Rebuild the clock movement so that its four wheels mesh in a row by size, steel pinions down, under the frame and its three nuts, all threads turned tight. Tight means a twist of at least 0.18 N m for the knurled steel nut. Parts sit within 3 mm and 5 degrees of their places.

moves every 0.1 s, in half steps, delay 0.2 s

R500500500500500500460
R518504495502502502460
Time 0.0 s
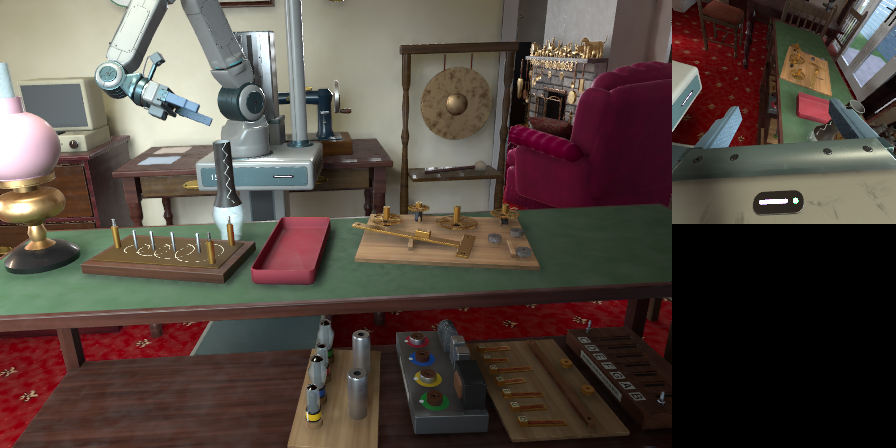C520 R423539554592537486502461408110e406453608

R545512488504504504460
R575518480508506504462
R591524474510508506500
R602526471510510506500
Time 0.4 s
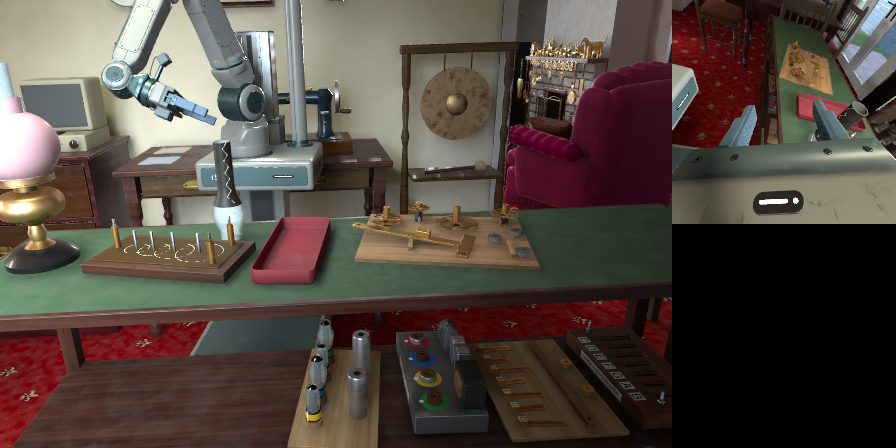C520 R431541552591539485500464407041e409452608

R603528473510510508500
R605528473510510508500
R604528471510510508500
R604528469510510506500
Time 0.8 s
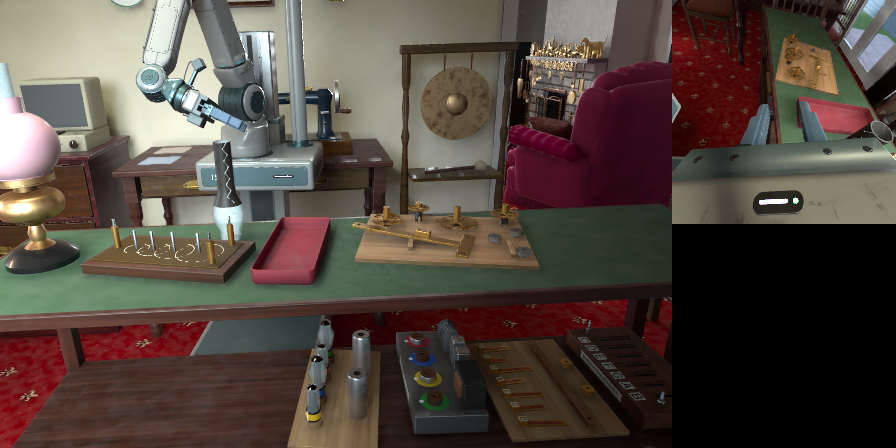C520 R452547547588545482496471404036e416451607

R604528471510510506500
R604528471510510508500
R606526471510510508500
R606526471510510508500
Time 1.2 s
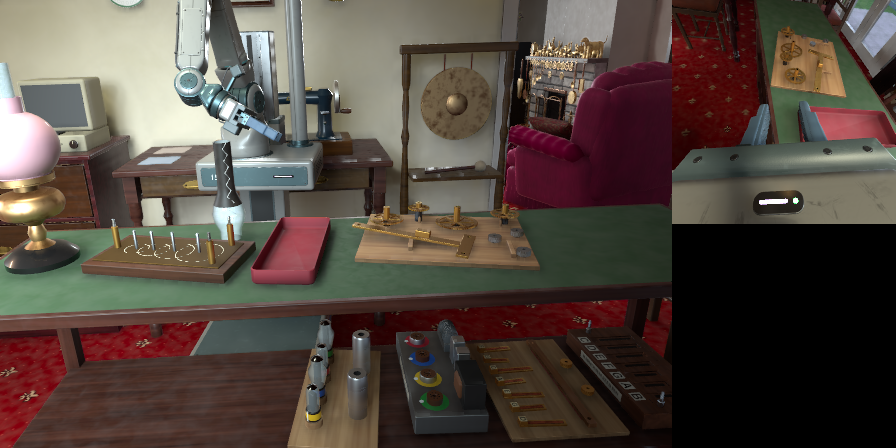C520 R473553541584550480491477403036e422452603

R604528471510510506500
R604528469510512506500
R604528469510512508500
R606526469510510508500
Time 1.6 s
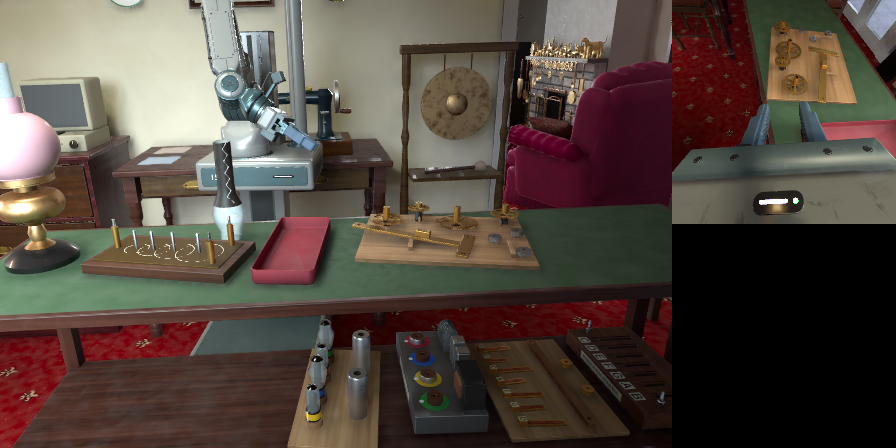C520 R494558535580556478485484402036e429454595

R606526471510510506500
R604528469510510506500
R604528471510510508500
R604526469508510508500
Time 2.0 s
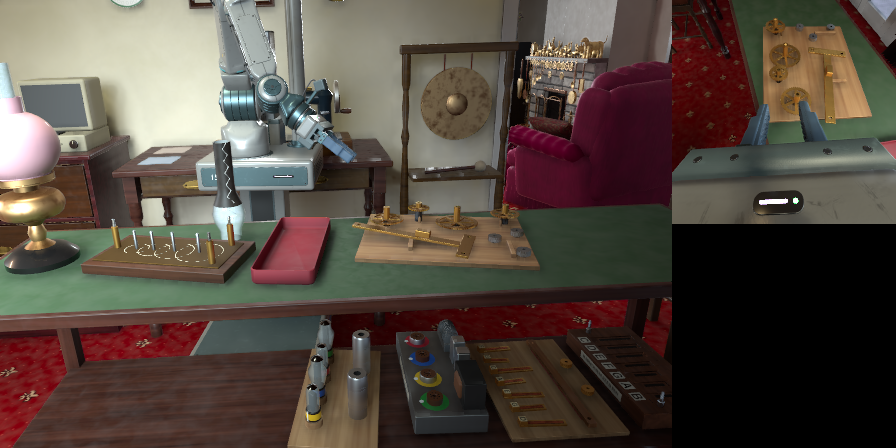C520 R516564529575562478479490403036e437460586

R604526471508510506500
R604526471510510506500
R602528471510510506500
R594524471508510506500
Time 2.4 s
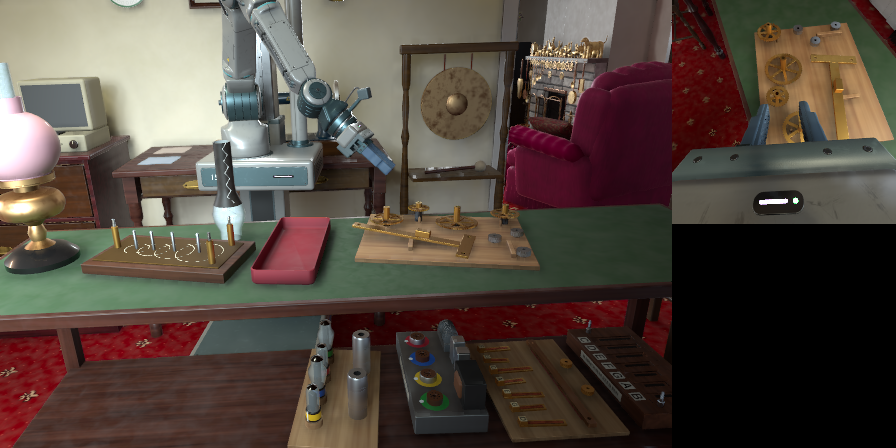C520 R537570524570567477473496404036e449468578

R579520476506508506500
R557512483504506504500
R537508490504504502500
R516504493
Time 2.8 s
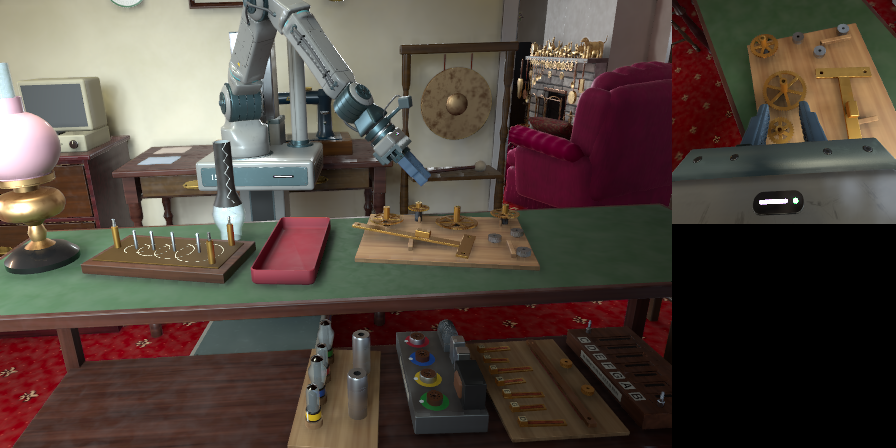C520 R554574519566571477468499405036e465475577

hold
hold
hold
hold
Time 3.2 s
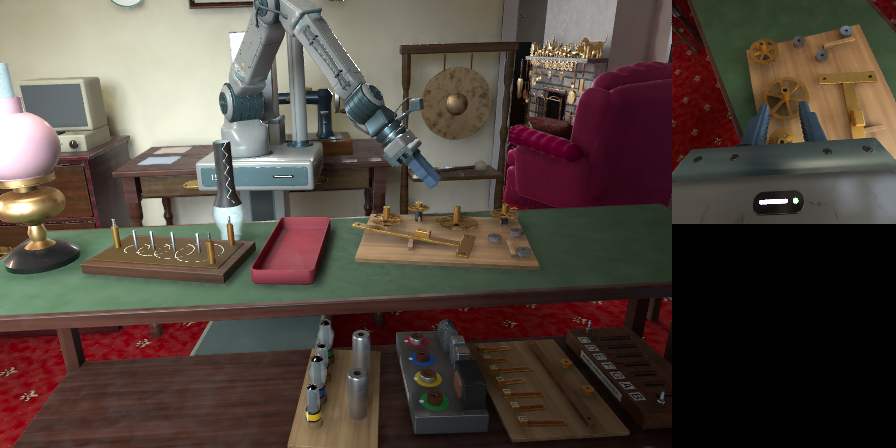C520 R556574518566572477467500406036e468476578

R516520493
R531542487
R543556484
R543552486
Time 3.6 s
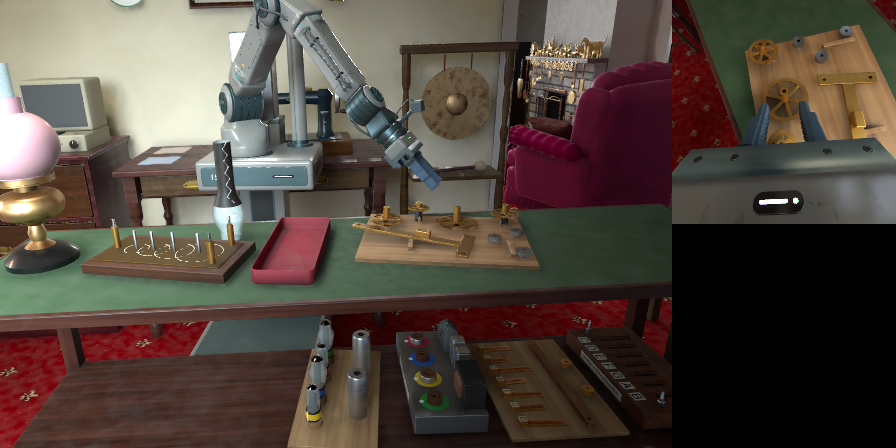C520 R559578517566572477467500406036e470480575

R537542488
R531534489
R522524491
R518518495
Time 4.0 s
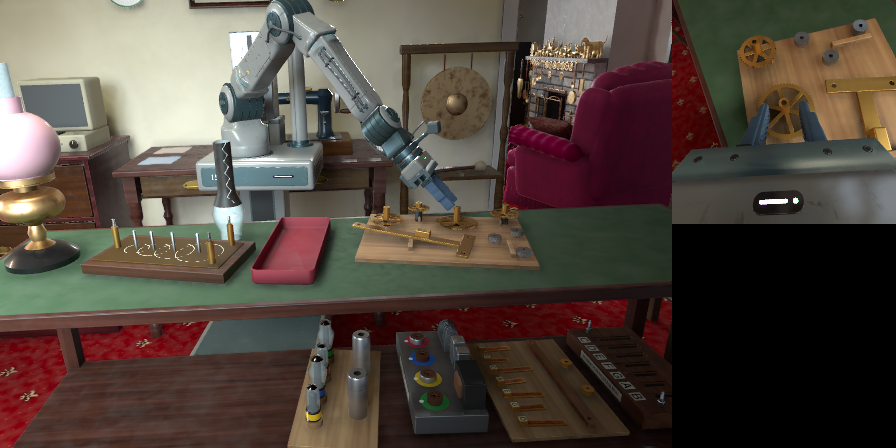C520 R566588514566572477467500406036e477489572

hold
R504502498
hold
R500500500500500502464
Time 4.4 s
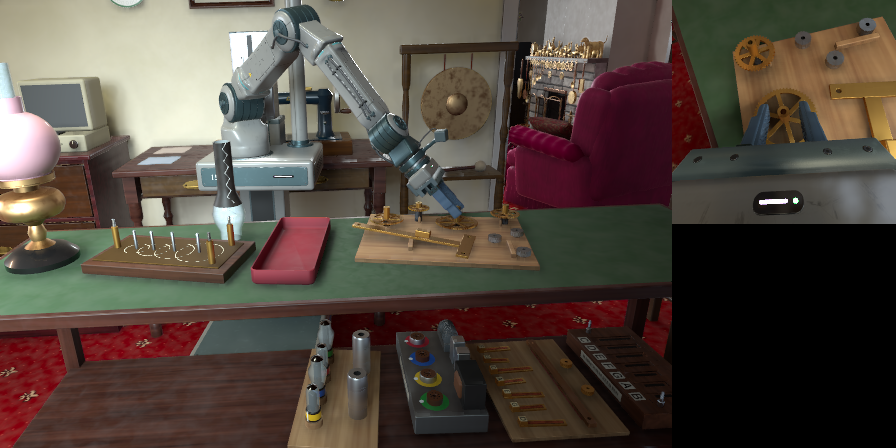C520 R569590513566572477467500406036e479492571

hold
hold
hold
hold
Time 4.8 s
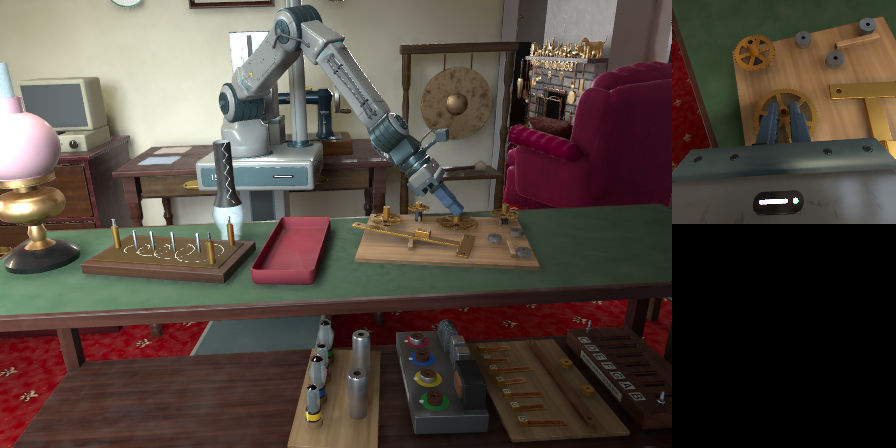C520 R569590514565572477467500406013e480492572

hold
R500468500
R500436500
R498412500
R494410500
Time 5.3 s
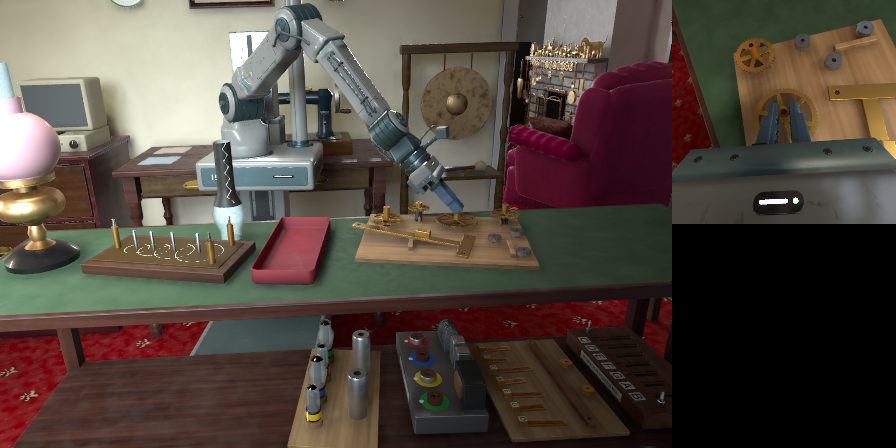C520 R569584513565572477467500406013e481488575

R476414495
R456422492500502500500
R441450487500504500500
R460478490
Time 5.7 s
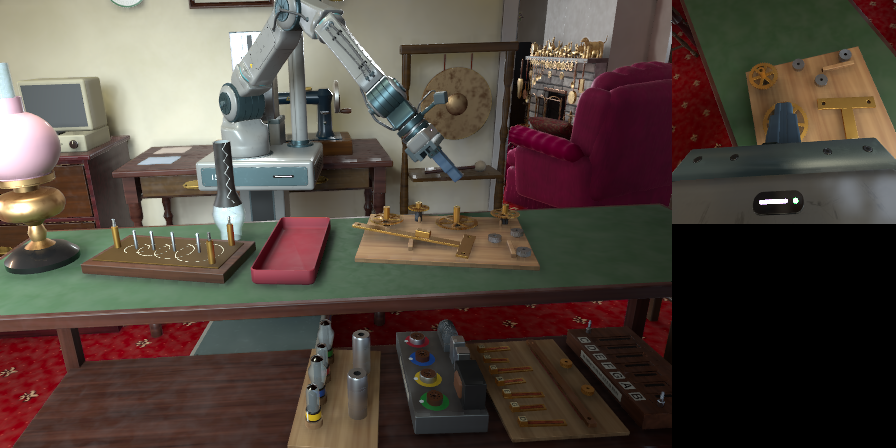C520 R564567513565572477467500406000e478478583

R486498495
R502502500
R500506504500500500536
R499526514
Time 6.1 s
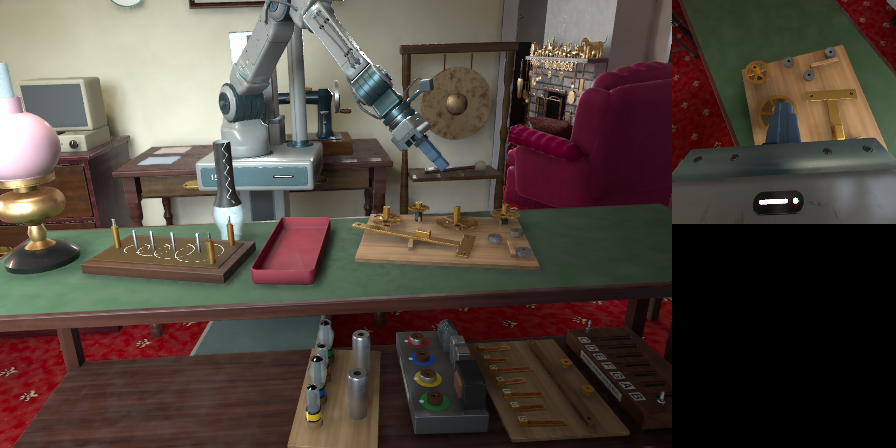C520 R559565512565572476466500406000e475476583

R499548522500498500500
R501560526
R499554522500498500500
R499532516
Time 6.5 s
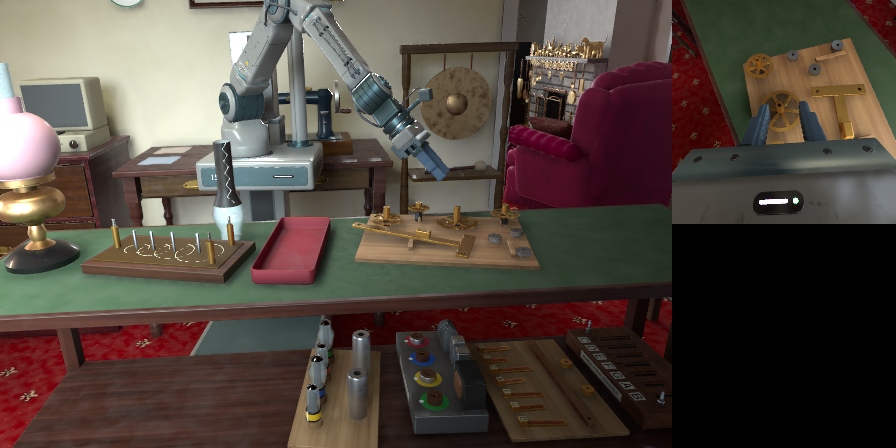C520 R559573515565572477466500406036e474477580

R500512506
hold
hold
R510520496
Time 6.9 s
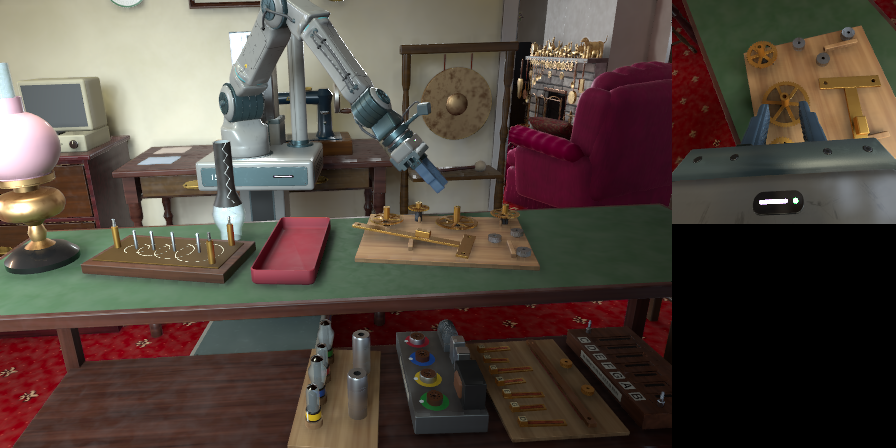C520 R559577517565572477467500406036e472479578

R520540493
R529550489
R531544489
R528532491
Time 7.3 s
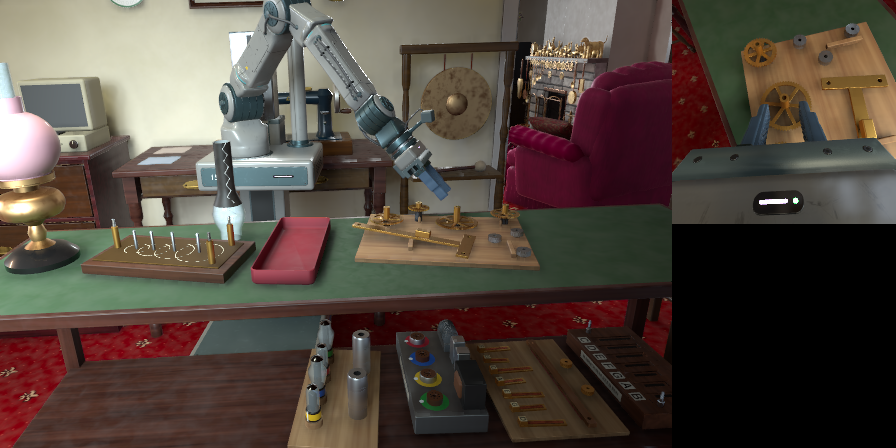C520 R563583516565572477467500406036e475484575

R522526493
R518518495
R512514495
R508508496
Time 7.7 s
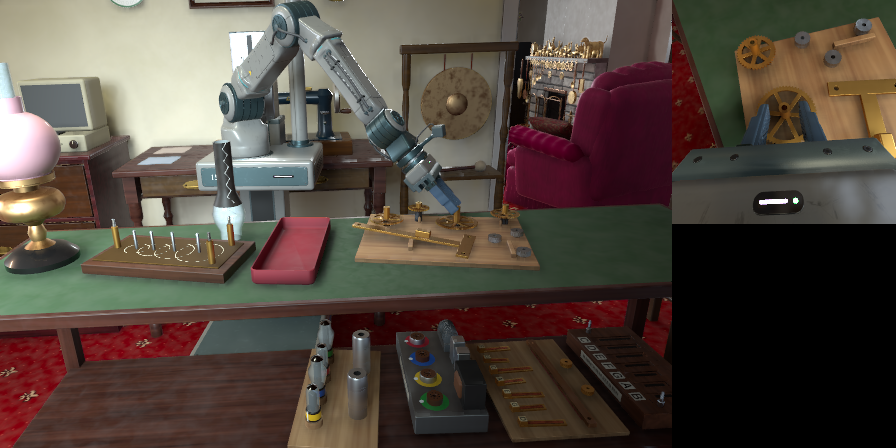C520 R568589514565572477467500406036e479491573

hold
hold
R498498500500500500464
hold
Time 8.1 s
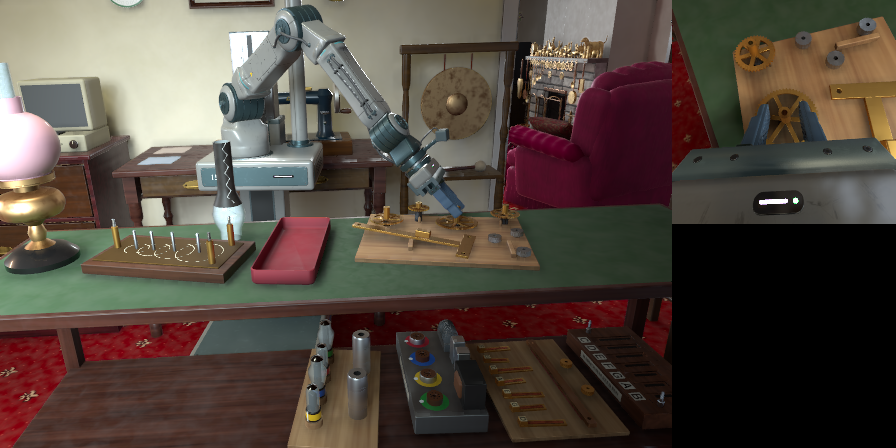C520 R569590514565572477467500406036e480492572

R500500500
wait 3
R500494500
R500486500
R500476500
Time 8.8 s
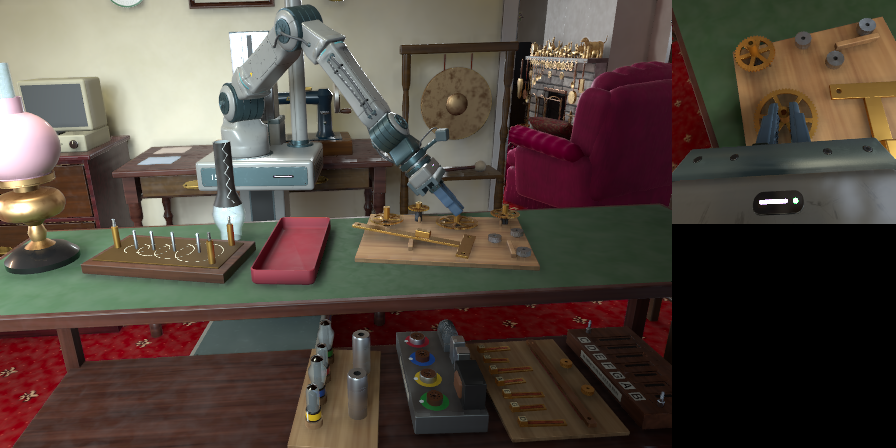C520 R569590514565572477467500406012e480492573

R500468500
R500462502
R498458500
R498472500
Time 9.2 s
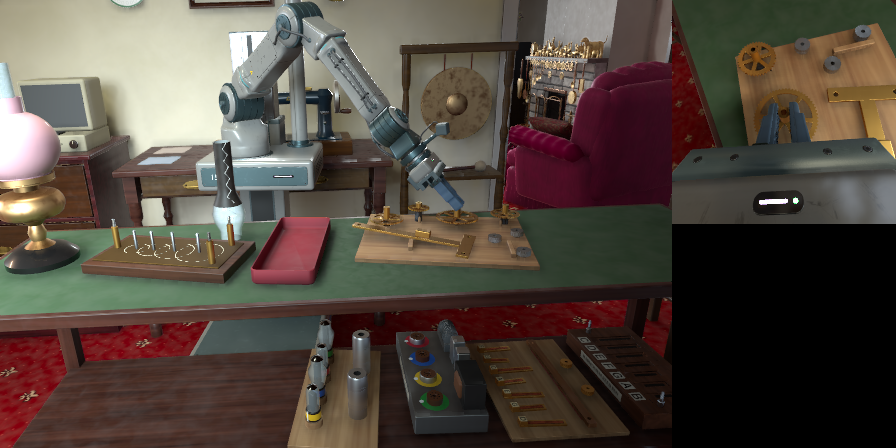C520 R569585514565572477467500406012e481488576

R500488500
hold
hold
hold
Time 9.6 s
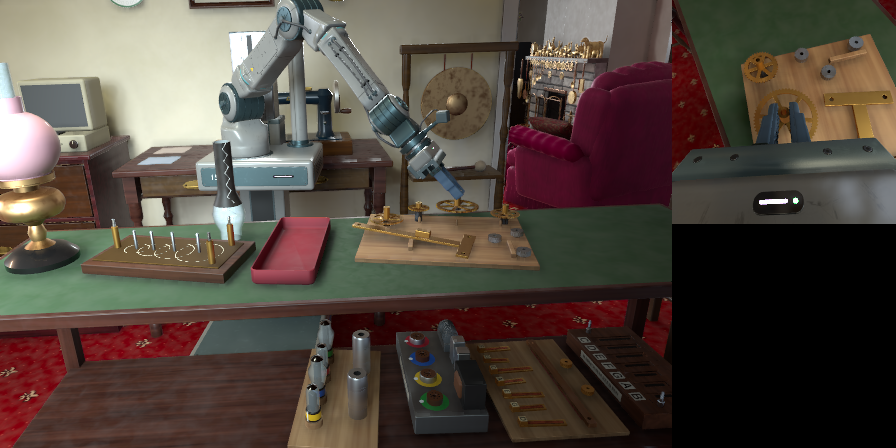C520 R569581514565572477467500406012e481486578

hold
R500468500
R496438500
R484416497
R466422494500502500500
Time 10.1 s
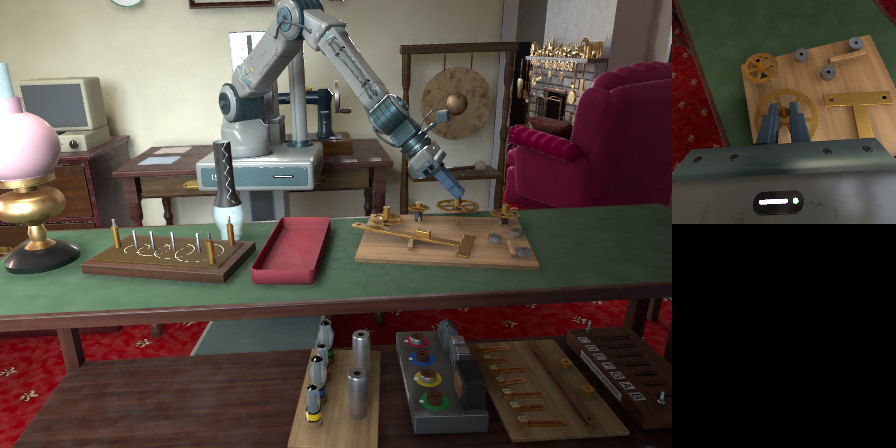C520 R569577513565572477467500406012e481483580

R435446485500504500500
R405474479500506500500
R387496472500508500500
R385500472500508500500
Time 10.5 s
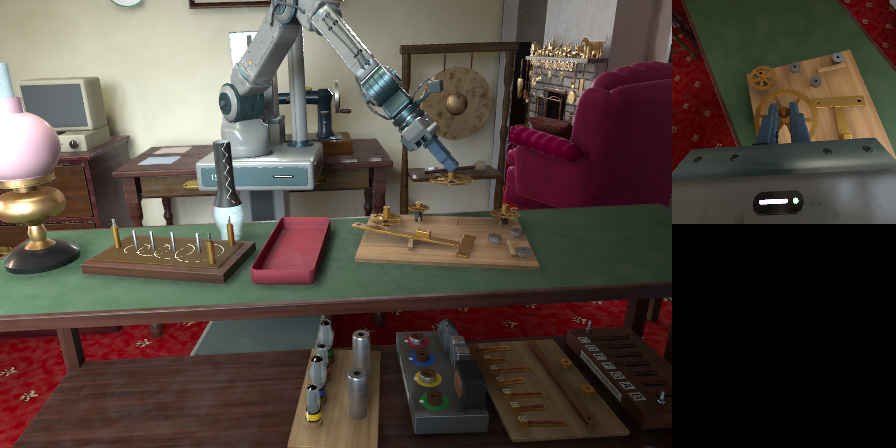C520 R560564512565572476465500406012e474474584

R387502472500508500500
R387502468500508500500
R390502463500508500500e452486492
R392502457500508500500
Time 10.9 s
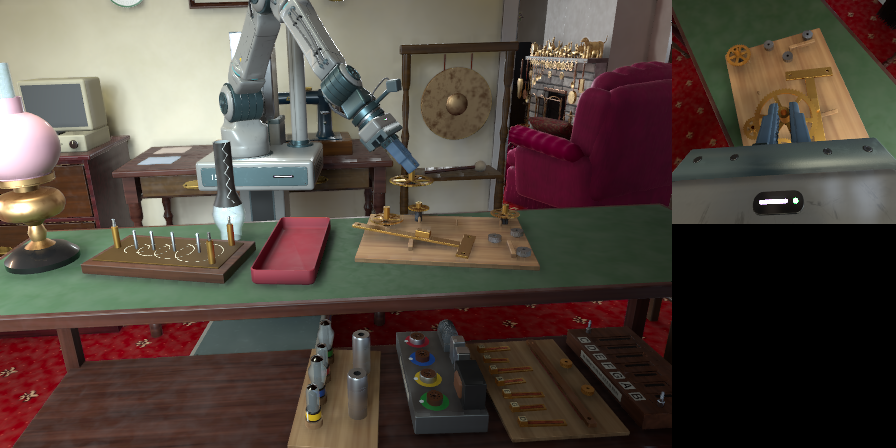C520 R537564506563572472460500409012e460469581

R394502451500508500500
R394504447500508500500
R399502441500508500500
R403502437500508500500
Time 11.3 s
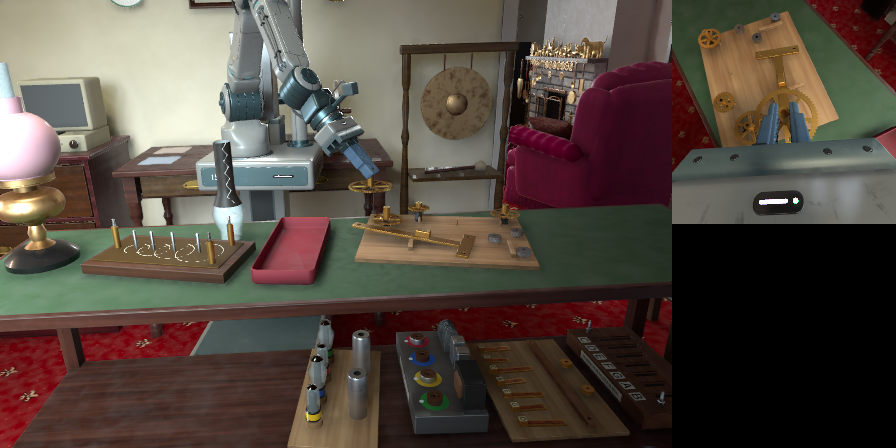C520 R515564497562572468454500411012e451468579

R405502431500510500500
R407502427500510500500
R410502425500508500500
R410502425500508500500
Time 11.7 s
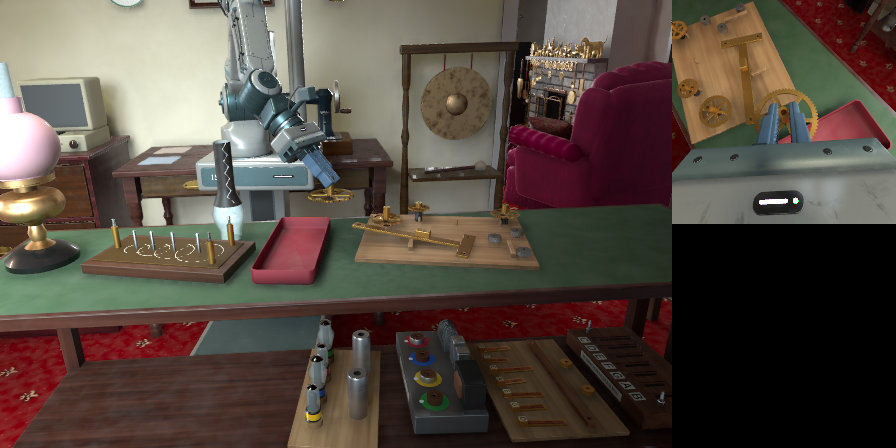C520 R495565484560572465449500414012e445472573

R407502427500508500500
R405502431500510500500
R403502439498510500500
R396502451498510500500
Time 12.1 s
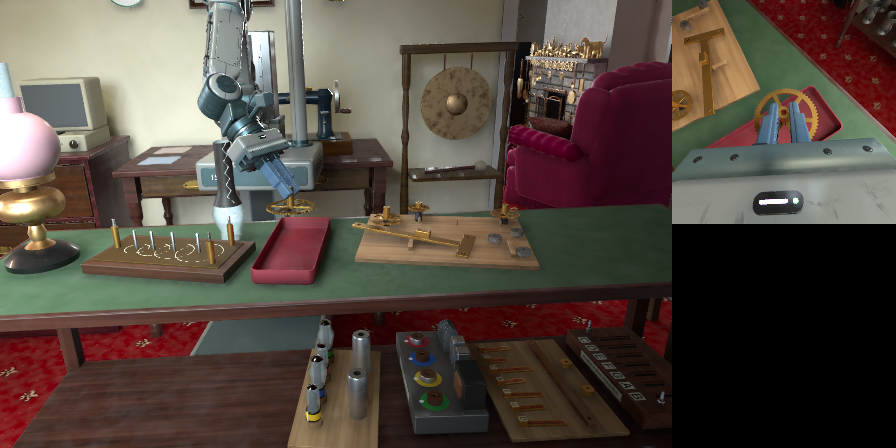C520 R476565469558572462445500417012e439478565

R391502473500508500500
R388502497500508500500
R393502527500508500500e457482514
R399502551500508500500e461468528
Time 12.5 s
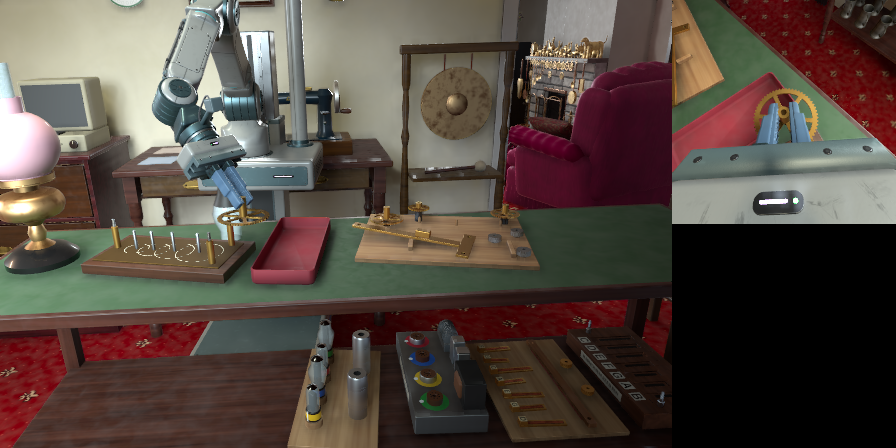C520 R455566460555572458439500420012e430482562

R410502570500508500500e462458538
R418502578500508500500e464456544
R434500577500508500500
R449502568
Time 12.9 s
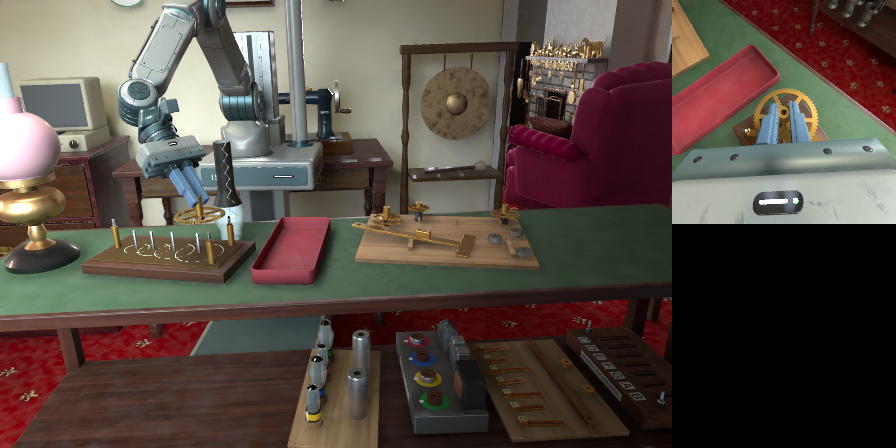C520 R435567471553572454435500424012e422474569

R470500545502502500500
R483500523502502500500
R496500508
hold
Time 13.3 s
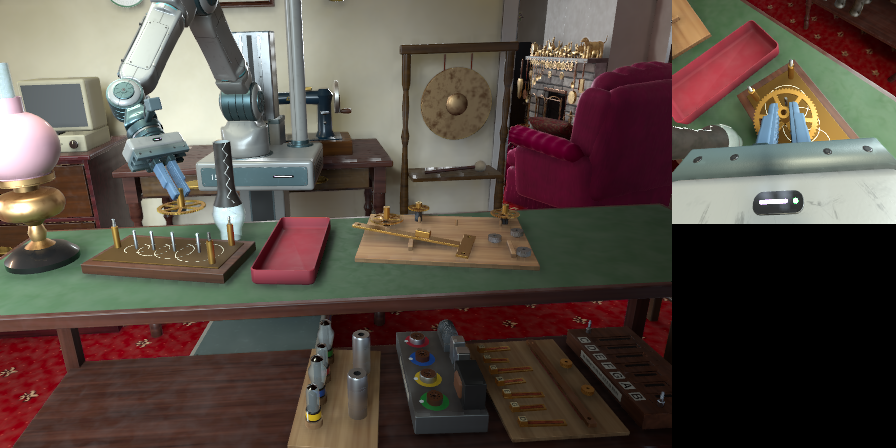C520 R426567483551572453432500427012e419469575

hold
R517506483
R534512466
R544520454
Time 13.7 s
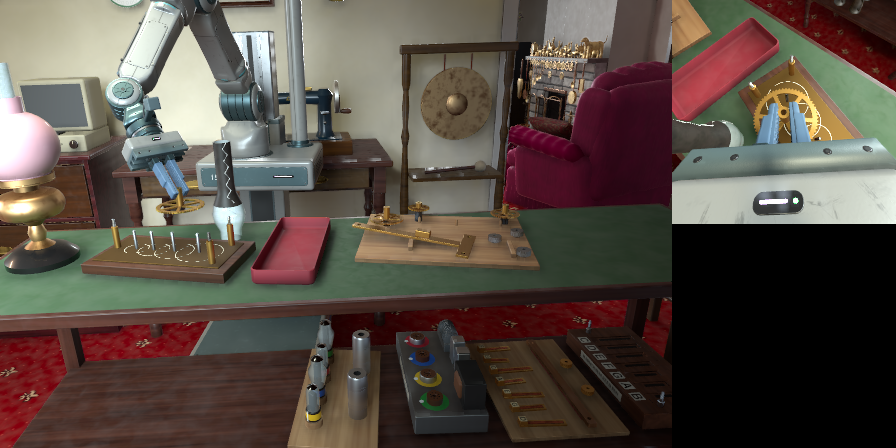C520 R426567483551572453432500427012e419470574

R542522456
R528528469
R515532483
R504530494
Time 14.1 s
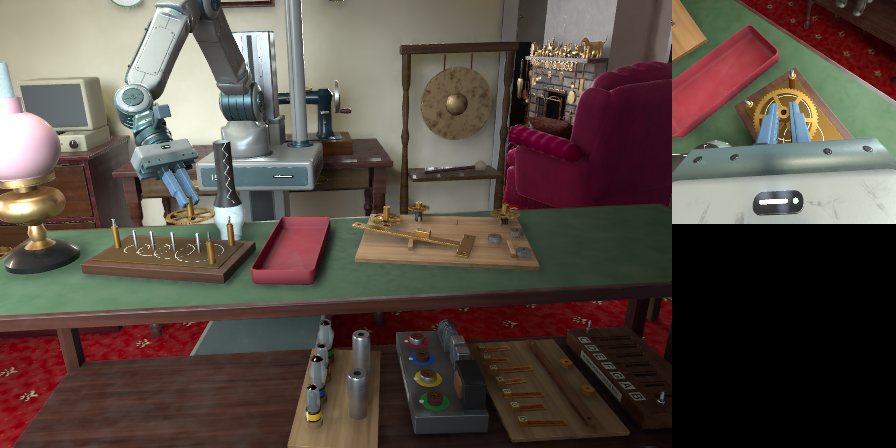C520 R434571475551572453432500427012e422475568

R502528500
R500526502
R500526502
R500518500
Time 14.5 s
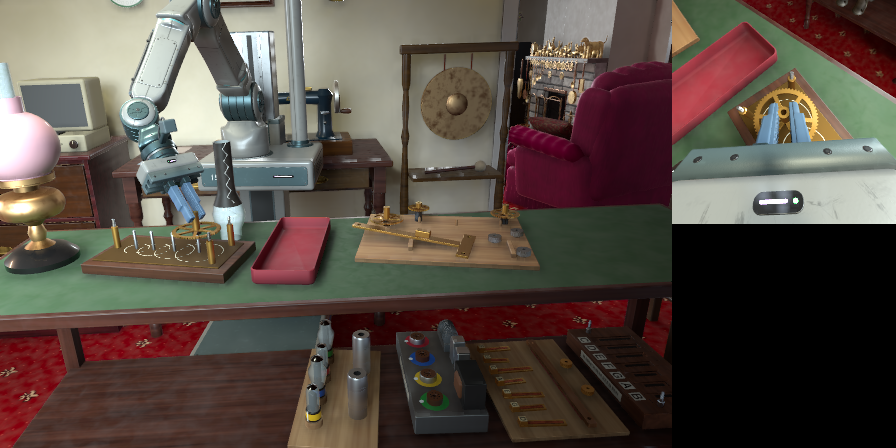C520 R435578473551572453432500427012e421479565

hold
R500498500
hold
hold
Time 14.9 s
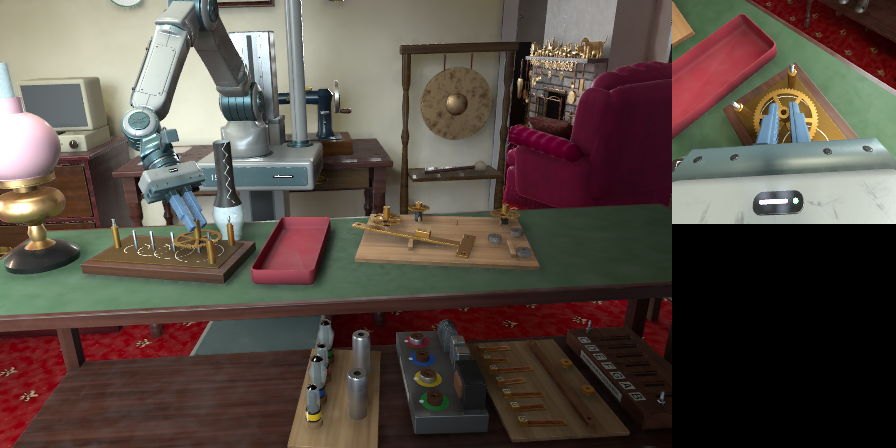C520 R435581473551572453432500427012e421480564

hold
R500514500
R500530500
R500534500
R500524500
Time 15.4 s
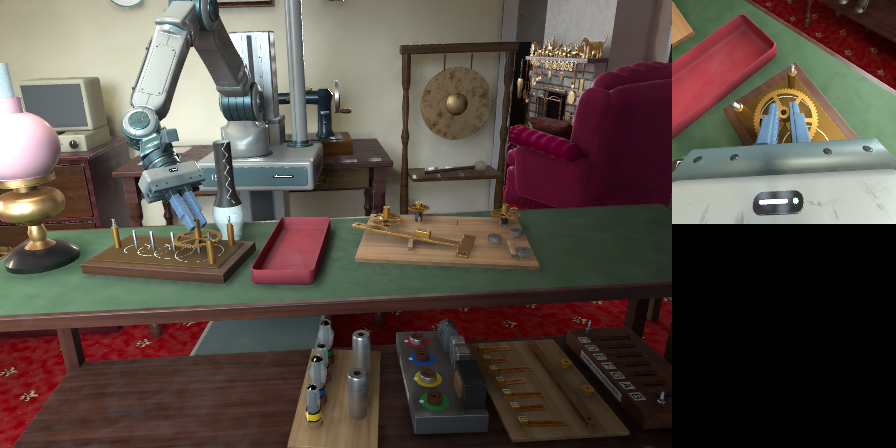C520 R435582473551572453432500427012e420481563

R500512502
hold
hold
R500506500500500500518
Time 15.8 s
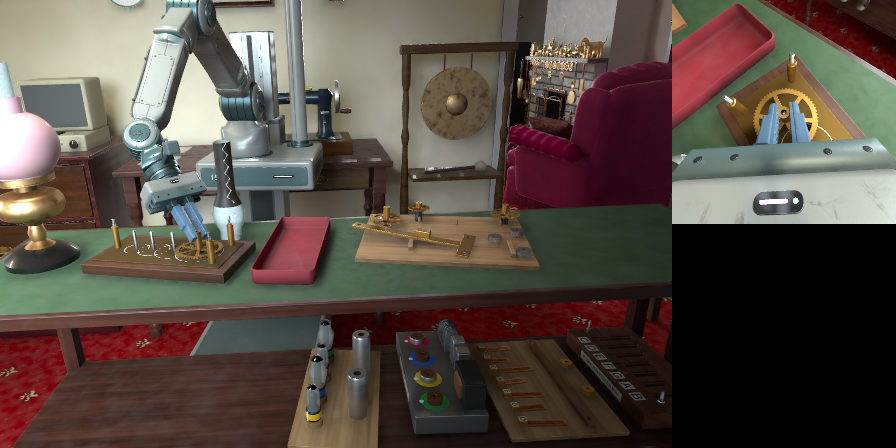C520 R435586473551572452432500427012e419483562

hold
R500504500
hold
hold
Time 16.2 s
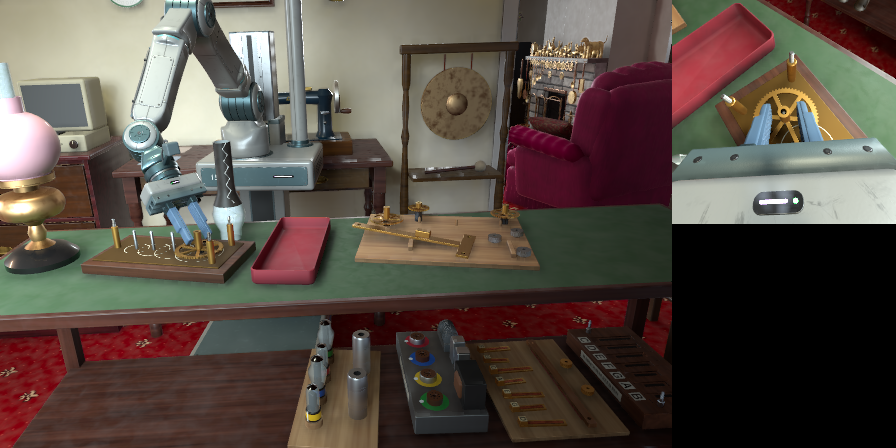C520 R435587473551572452432500427030e419483562

hold
R494470508
R489442511
R496428506
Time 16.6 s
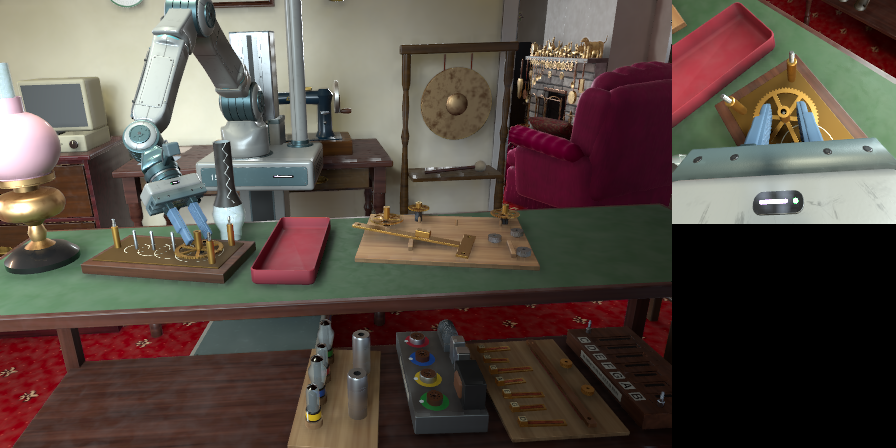C520 R435587473551572452432500427030e419482563

R514440491502498500506
R542458462502496500500
R563474439500494500500
R584488430500490500500
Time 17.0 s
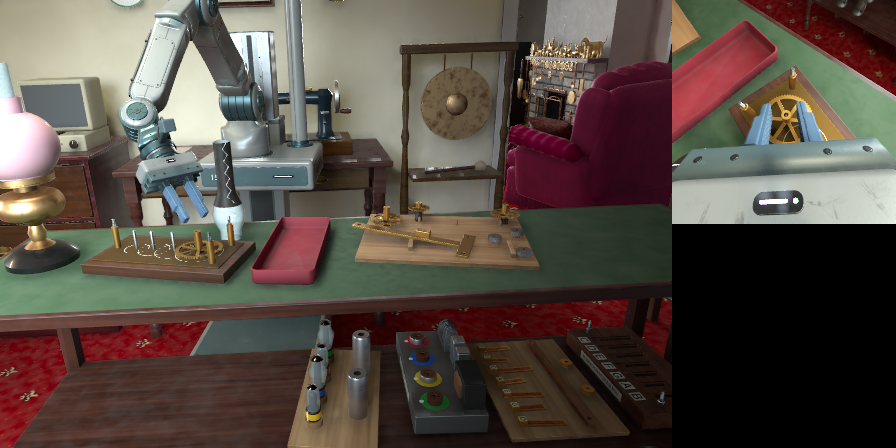C520 R436574473551572453432500426036e423477567

R593496432500488502500
R599498441500488502500
R603500449500488500500
R608498467500488500500
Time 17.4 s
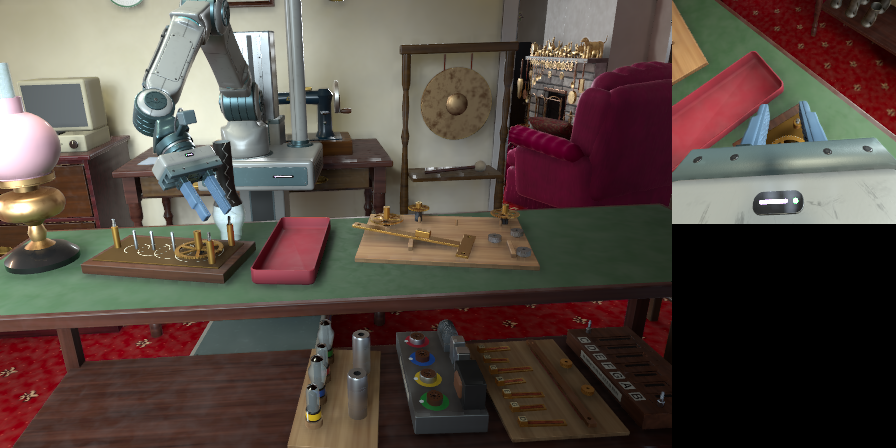C520 R453571460554573457438500422036e432486559

R611498487498488500500e557524491
R609496519498488500500
R602498549500488500500
R584496574500488500500
